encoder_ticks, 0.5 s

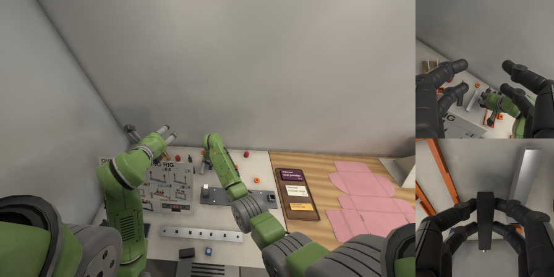R joints -26 12 31 55 142 104 85, 569 10 850, 22 -1 -98, 3 100 0, 16, tips 18 -14 146, 18 17 146, -18 16 146, -18 -16 145. L joints 0 -51 65 129 148 100 -84, 456 198 1196, 87 0 -50, 30 -81 51, 44, tips 19 30 146, 18 -30 147, -18 -31 146, -18 31 146. Torso joints 773. Base. Camera 109 6 1615, 63 4 -77, 7 -100 0
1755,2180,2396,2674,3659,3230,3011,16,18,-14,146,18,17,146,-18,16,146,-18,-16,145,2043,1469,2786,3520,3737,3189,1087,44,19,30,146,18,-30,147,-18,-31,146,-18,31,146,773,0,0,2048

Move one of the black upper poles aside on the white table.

1740,2111,2507,2659,3467,3396,2757,1,18,8,135,18,-17,128,-18,-17,129,-18,15,129,2042,1469,2786,3521,3737,3189,1087,44,19,30,146,18,-30,147,-18,-31,146,-18,31,146,773,0,0,2048
